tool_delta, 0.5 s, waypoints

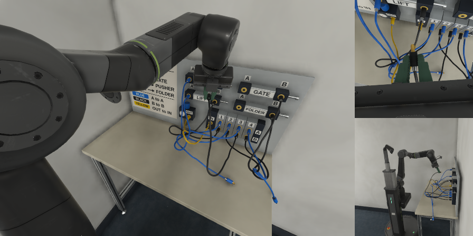R 113 264 479, 8 91 40, 98 0 -18, 13. Base. Head -63 37. Camera 1417, 0 60 80, 100 0 0

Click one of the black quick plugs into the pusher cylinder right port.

R567520538487501531487 B500500500 E501500
